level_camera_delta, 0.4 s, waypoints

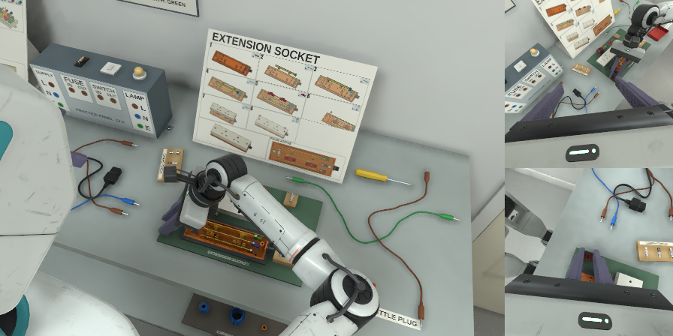R -172 796 471, -55 83 6, 11 0 99, 22. L -333 556 517, 55 76 34, 52 0 -85, 128. Camera 821, 2 78 63, 100 -3 0

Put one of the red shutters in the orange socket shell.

R500497500500500500478 L500500500
